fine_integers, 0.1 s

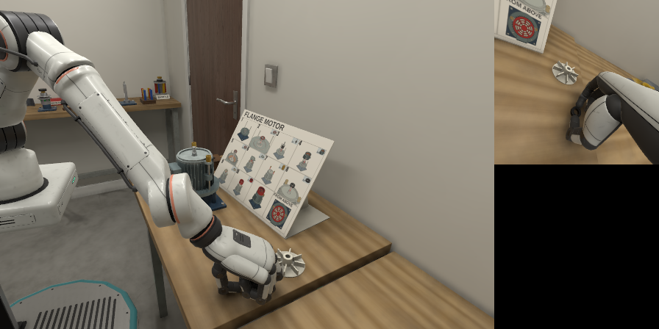R 622 -464 -3, 3 -1 -100, 96 -27 3, 11, tips 24 42 154, 25 88 155, 9 62 104, -14 57 93, -30 55 83. Base. Camera 459 -889 512, 30 86 -41, 95 -32 3
62163,-46382,-339,24794,18850,251,1126,2445,4214,15352,2530,8778,15549,876,6163,10397,-1362,5687,9265,-3030,5546,8331,0,0,0

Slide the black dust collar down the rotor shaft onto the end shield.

62083,-46304,-777,24793,18878,223,0,2445,4614,15252,2530,8378,15448,876,6163,9897,-1362,5687,8865,-2930,5646,7931,-12,-6,0
